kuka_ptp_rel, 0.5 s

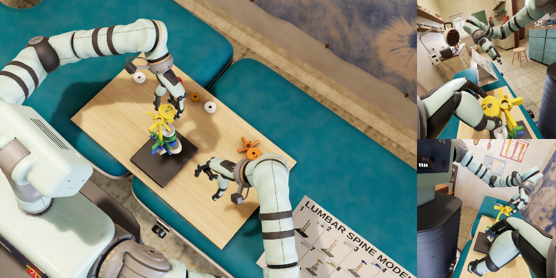R joints 35 65 -18 119 146 -101 17, 331 -197 1015, -46 12 -88, 26 97 0, 39, tips 13 4 105, 13 75 105, 5 36 63. L joints 63 32 -38 92 129 -100 23, 421 1 1012, -46 -9 -89, -19 98 0, 26, tips 13 -12 105, 13 -64 105, 5 -38 53. Torso joints 263. Camera -39 -423 2339, 33 21 -92, 62 -78 4

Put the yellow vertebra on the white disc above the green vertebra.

L: PTP_REL {A1 -1.85, A2 -0.57, A3 -0.34, A4 -0.39, A5 -1.73, A6 0.74, A7 -1.86}
L: GRIP(11.2)
